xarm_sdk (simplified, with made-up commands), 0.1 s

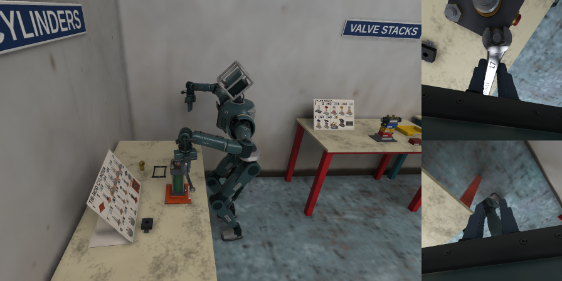R 333 -378 215, 1 -1 -100, -51 -86 0, 25. L 412 503 226, -1 -1 -100, -99 -17 1, 19. Base. Camera 460 1514 967, -15 -86 -48, -99 14 5
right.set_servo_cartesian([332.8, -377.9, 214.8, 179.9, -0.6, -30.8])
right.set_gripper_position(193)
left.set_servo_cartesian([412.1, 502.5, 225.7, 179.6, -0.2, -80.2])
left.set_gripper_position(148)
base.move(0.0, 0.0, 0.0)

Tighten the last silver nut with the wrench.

right.set_servo_cartesian([333.1, -377.9, 214.5, 179.9, -0.6, -30.8])
left.set_servo_cartesian([420.7, 503.2, 226.1, 179.8, -0.4, -90.4])
left.set_gripper_position(0)
